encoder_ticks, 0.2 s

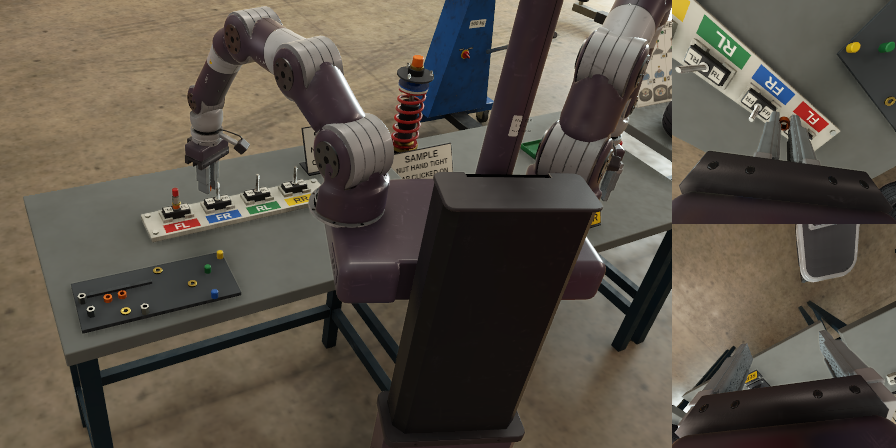R joints 40 17 21 127 0 14 -40, 270 -365 229, 0 0 -100, 0 100 0, 94. L joints 32 57 22 68 -1 34 20, 465 438 106, 0 0 -100, -78 63 1, 15. Torso joints 889. Base. Camera -859 378 1013, 78 -15 -60, -12 -99 9
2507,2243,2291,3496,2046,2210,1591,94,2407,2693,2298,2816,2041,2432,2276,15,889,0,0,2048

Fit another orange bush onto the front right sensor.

2507,2242,2291,3496,2047,2210,1590,94,2368,2731,2265,2763,2051,2480,2301,0,889,0,0,2048
